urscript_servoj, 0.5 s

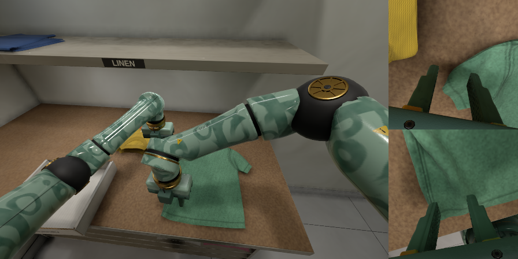R joints 112 -10 -117 92 -99 74 -98, 383 89 53, 0 -3 -100, -10 -99 3, 35. L joints 67 20 -46 70 98 -129 80, 599 182 47, 0 -5 -100, 0 -100 5, 38. Torso joints 271. Base. Head 6 40. Camera 179 9 515, 76 7 -65, 10 -100 0
servoj([1.9475, -0.1793, -2.0416, 1.6047, -1.7239, 1.2979, -1.7173]) # right
rq_move(175) # right
servoj([1.1737, 0.3408, -0.7990, 1.2219, 1.7063, -2.2589, 1.3911]) # left
rq_move(168) # left
set_torso([0.271])
set_base([0.000, 0.000, 0.0000])
set_head([0.0981, 0.7014])

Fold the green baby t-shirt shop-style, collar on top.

servoj([1.9054, -0.3310, -2.0470, 1.4507, -1.7034, 1.3311, -1.8329]) # right
servoj([1.1655, 0.3383, -0.7982, 1.2171, 1.6905, -2.2440, 1.3754]) # left
set_base([0.000, 0.000, 0.0006])
